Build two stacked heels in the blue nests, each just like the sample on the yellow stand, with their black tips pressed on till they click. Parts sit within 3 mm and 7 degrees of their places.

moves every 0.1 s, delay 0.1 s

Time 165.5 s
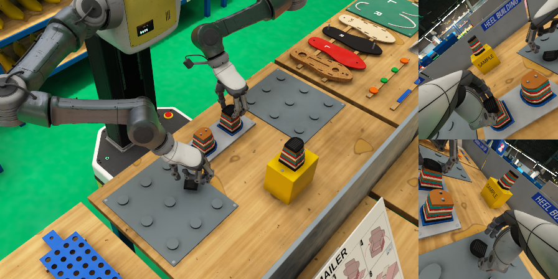C547 R489745441500600500599500488055t513515634i526587636m507586635r489543571e377685456 L518735499500600500427500568036t514476634i526424635m507423635r489453560e567677575

L500497502t500500499i500499500m500499500
L500495502t500502500i500497500m500498500
L500491501t499506500i500495500m500494500r500501503
L500488501t500499500i500501500m500502500r500503511
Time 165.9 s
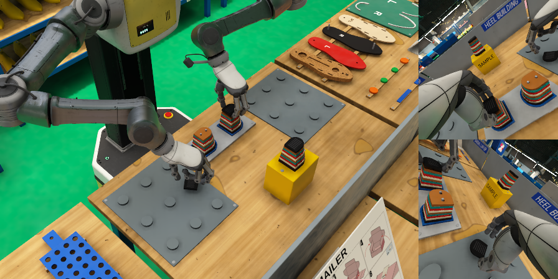C547 R489745441500600500599500488055t513515634i526587636m507586635r489543571e377685456 L518735499500600500427500568039t514477634i526422635m507421635r489453560e567676576

L503488502t501495500i500505500m500505500e502490503
L506491504i500505500m500505500
L505494503t501496500i500505500m500505500
Lt501496500i500505500m500505500
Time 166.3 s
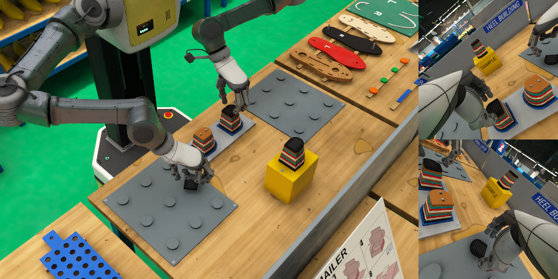C547 R489745441500600500599500488055t513515634i526587636m507586635r489543571e377685456 L519730499500600500427500568035t514475634i526424635m507423635r489456571e567673577

Li500505500m500505500
Lt501497500i500505500m500505500
Lt501496500i500505500m500505500
Li500505500m500505500
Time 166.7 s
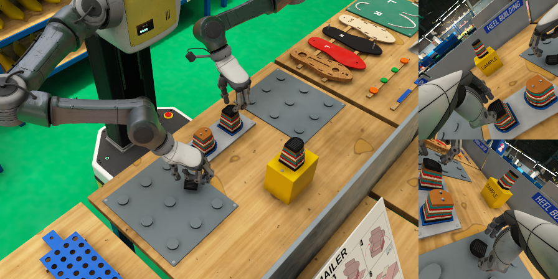C547 R489745441500600500599500488055t513515634i526587636m507586635r489543571e377685456 L520730499500600500427500568025t515471634i526430635m507429635r489456571e568672577

Lt501496500i500505500m500505500
Lt501496500i500505500m500505500
Lt501496500i500505500m500505500
Lt501496500i500505500m500505500
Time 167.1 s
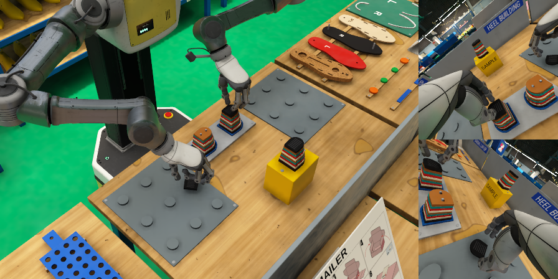C547 R489745441500600500599500488055t513515634i526587636m507586635r489543571e377685456 L520730499500600500427500568013t516466634i526437636m507436636r489456571e568672577

Lt501496501i500506500m500505500
Li500506500m500506500
Lt501495500
Lt501494500
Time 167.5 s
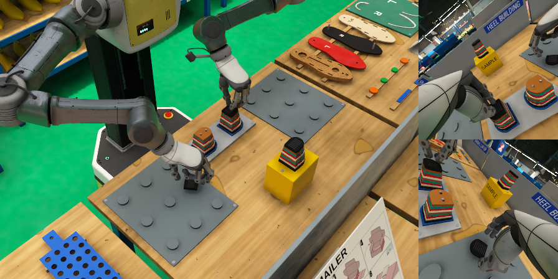C547 R489745441500600500599500488055t513515634i526587636m507586635r489543571e377685456 L520730499500600500427500568002t517461635i526443636m507443636r489456571e568672577

L500500501501500499500t501497499
L499500501502500498500t501492497i499504498m500504498r500500499
L499500501503500497500t502485494i498508497m499507496r500500497
L499500501503500497500t501485494m499507496r500500497
